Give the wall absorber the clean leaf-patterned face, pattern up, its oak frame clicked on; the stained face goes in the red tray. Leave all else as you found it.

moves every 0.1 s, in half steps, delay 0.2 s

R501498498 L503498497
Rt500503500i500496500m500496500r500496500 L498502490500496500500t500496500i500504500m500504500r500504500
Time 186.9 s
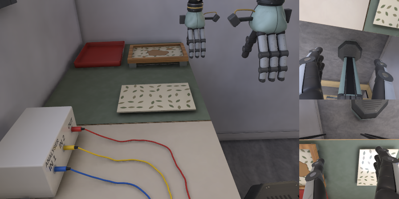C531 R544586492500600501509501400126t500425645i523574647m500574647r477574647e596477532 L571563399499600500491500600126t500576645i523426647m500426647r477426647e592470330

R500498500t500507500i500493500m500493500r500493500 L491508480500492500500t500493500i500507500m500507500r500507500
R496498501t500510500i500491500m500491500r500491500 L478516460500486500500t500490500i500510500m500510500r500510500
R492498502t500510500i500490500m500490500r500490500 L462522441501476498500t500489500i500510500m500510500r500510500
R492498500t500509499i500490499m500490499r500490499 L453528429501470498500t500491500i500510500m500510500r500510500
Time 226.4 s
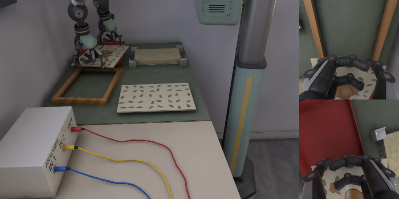C531 R445604573507597523598498482090t500446645i523478597m500553647r477478597e498497589 L432603501503600506401502514089t500555645i523522598m500448647r477522598e468508440

R463496564496488501500e499524520 L499492605504490499500
R463496564496488501500e497526514 L497492606504490499500
R466496560497488502500e497526509 L497492602503488501500
R465496555497488502500e496532505 L497494599504490502500
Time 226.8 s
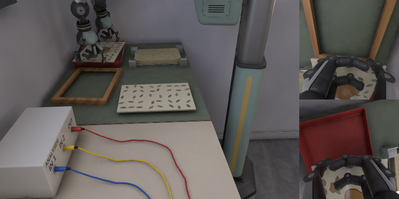C531 R437604591505597523599498490090t500446645i523478597m500553647r477478597e498501596 L431603518503600506400503506089t500555645i523522598m500448647r477522598e465509455

R468496546497490502500e494532495 L498494589506492501500
R479498526497492502500e494524492 L501492569506494501500
R490496507 L503492551506496501500
R496496491
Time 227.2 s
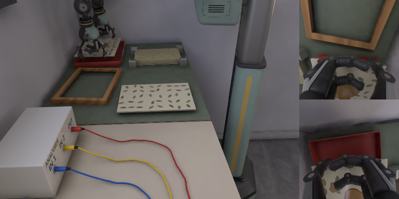C531 R430604606502597523600498498090t500446645i523478597m500553647r477478597e498506598 L429603533502600506400502498089t500555645i523522598m500448647r477522598e465510469

R501496480497498499500
L504492519
hold
hold
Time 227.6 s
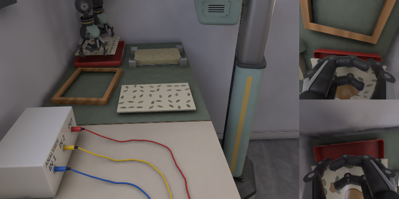C531 R429604609502597523600498500090t500446645i523478597m500553647r477478597e498506598 L429603536502600507400502497089t500555645i523522598m500448647r477522598e465510471

L505492521503500501500
hold
R501500477 L505494521
R503504483498500501500 L505500525
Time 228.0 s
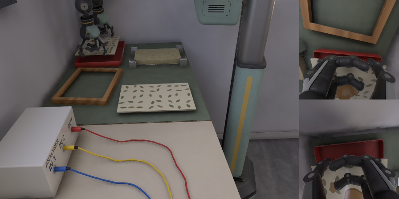C531 R429604609502597523600498499090t500446645i523478597m500553647r477478597e498506598 L429603536502600506400502496089t500555645i523522598m500448647r477522598e465510471

R505508489500500500500 L508508533
R506514498503498501500e495528493 L510518544
R506520505503498501500 L511528548
R506524501503500501500 L509528545504500499500
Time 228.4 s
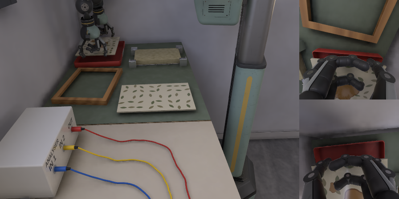C531 R429605611502597525600498500090t500446645i523478597m500553647r477478597e498508599 L429606538502600506400502496089t500555645i523522598m500448647r477522598e465512474

R504526492 L509526535
R505530482 L509524523
R503532476e495544482 L505522518
R503530476 L505518518
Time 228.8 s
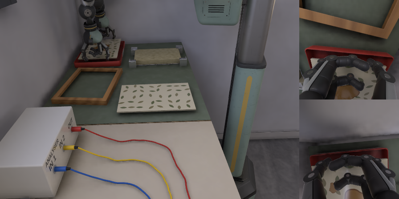C531 R430611616502596529600498500090t500446645i523478597m500553647r477478597e498513599 L430613543502600506400502496089t500555645i523522598m500448647r477522598e465517478

R504528478 L505510518
R503520479498500501500 L505502518503500501500
R502512482500500500500 L506502513
R502506489503500501500 L506502505499500498500
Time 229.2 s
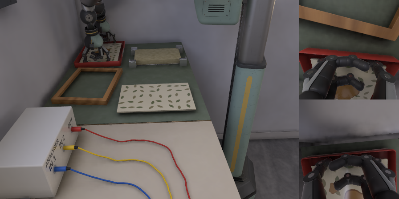C531 R430617615502596529600498500090t500446645i523478597m500553647r477478597e497519598 L430617543502600506400502496089t500555645i523522598m500448647r477522598e466519479

R503504498504500499500 L505502497496500498500
L503502498496500498500
Rt500499500
hold
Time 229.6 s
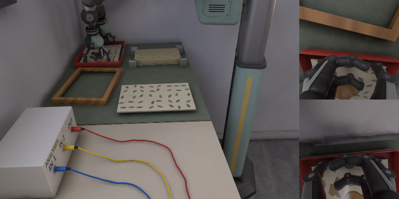C531 R429618616501595532600499501089t500446645i523478597m500553647r477478597e497520596 L431617542501600504400501496090t500555645i523522598m500448647r477522598e466519480

R503498501500500500500 L502498499500500500500
hold
hold
hold
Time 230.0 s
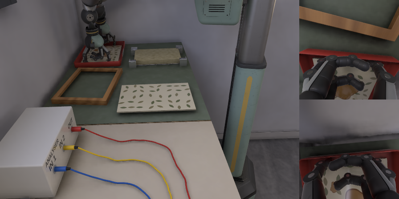C531 R429618616500595532600500500089t500446645i523478597m500553647r477478597e497520597 L430617542501600504400501496090t500555645i523522598m500447647r477522598e466519481

hold
R506490498 L503492498
R506480498 L502482496
R506464498 L504464495
R509454492 L506452491
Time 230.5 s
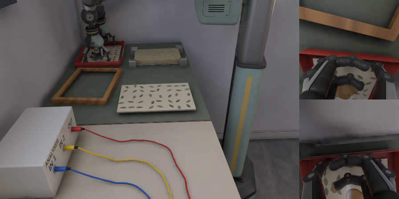C531 R429617616501595532600499500090t500446645i523478597m500553647r477478597e497518597 L430616542501600504400501495089t500555645i523522598m500447647r477522598e466518480

R514454474497500499500 L510454476
R521458452494500499500 L517462457e496464455
R525470427492500498500 L524474440e497462439
R530482412490500500500 L529482429502500499500
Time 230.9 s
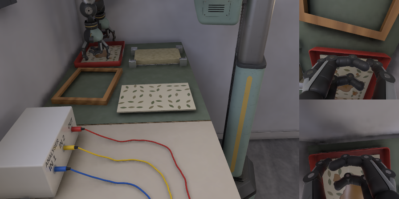C531 R430608612501595530600499500090t500446645i523478597m500553647r477478597e498510600 L432607539501600504400501496089t500555645i523522598m500447647r477522598e465511472

R531486404488500501500 L532488420
R532488405489500498500 L531490421
R532488405489500498500e498486482 L532490423
R531488404487500499500e497480478 L532490423
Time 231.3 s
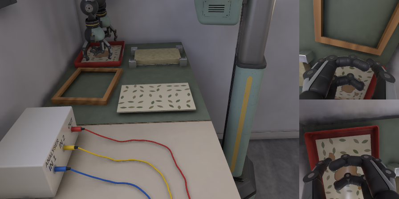C531 R436604592501597523600499501090t500446645i523478597m500553647r477478597e499506601 L438604523501600505400501495089t500555645i523522598m500447647r477522598e465507453

R532488405487500499500e496486476 L532490423
R534490404489498498500 L532488423
R534490404489498498500e495492472 L535490423501500497500
R531488404487500499500e496488469 L533490424
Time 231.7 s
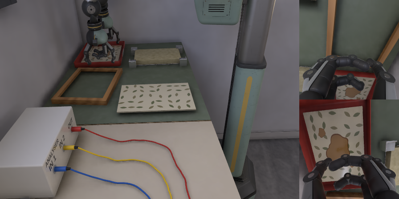C531 R442602571501599515600499501090t500446645i523478597m500553647r477478597e498502597 L444602506501600505400501495089t500555645i523522598m500447647r477522598e470505435

R530488405488500501500e496492469 L532490423
R531490407488500501500e495498467 L532488423
R533490407487500499500e494504466 L531488425
R533488407487500499500e494508466 L531490425
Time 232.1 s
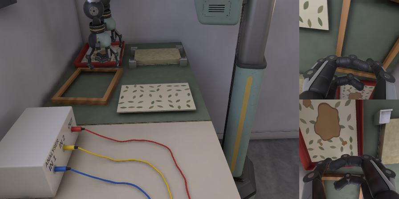C531 R449600549501600507600499502090t500446645i523478597m500553647r477478597e498499590 L451600488502600505400502495089t500555645i523522598m500447647r477522598e478505418

R531490414490500500500 L531490428e547490441
R527490419490500500500 L527490433500498500500e547488448
R522492439492500498500 L522492451
R515494461494500499500 L516494470499500498500
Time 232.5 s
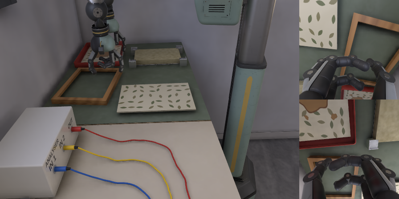C531 R455598529502600499600498502090t500446645i523478597m500553647r477478597e497500584 L457598471502600505400502495089t500555645i523522598m500447647r477522598e489504404

R509498484 L508496487
R503498498
hold
L503498501
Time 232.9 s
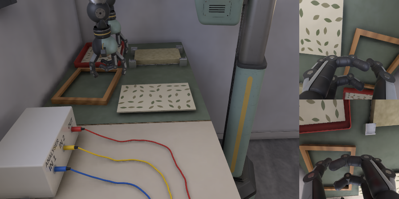C531 R457598521503600496600498502090t500446645i523478597m500553647r477478597e496501581 L459597465502600505400502495089t500555645i523522598m500447647r477522598e492505401

hold
B494503500
B484508499
B472514498
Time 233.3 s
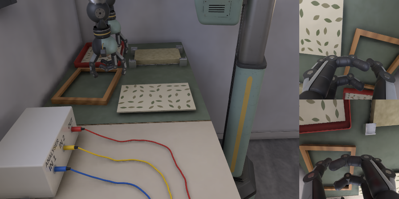C531 R457598521503600496600497502090t500446645i523478597m500553647r477478597e497501581 L459597465502600505400503495089t500555645i523522598m500447647r477522598e493505400

B462519498
B454523498
B448526498
B444528498
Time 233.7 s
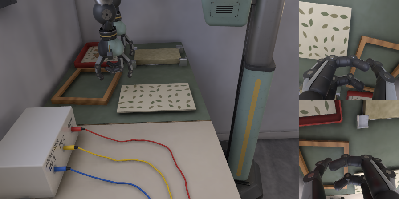C531 R468597511503600495600497502090t500446645i523478597m500553647r477478597e510501570 L470597456502600505400503495089t500555645i523522598m500447647r477522598e506505389

B444527498
B446527498
B452524498
B456522498
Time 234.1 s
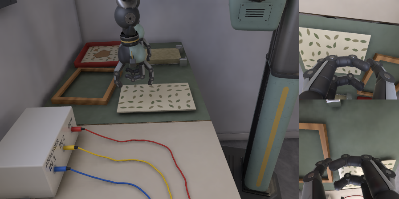C531 R489597494502600496600498501090t500446645i523478597m500553647r477478597e531501552 L490597438502600505400502496089t500555645i523522598m500447647r477522598e525505372

B465517498
R502500503 B476512499
B488506500
hold
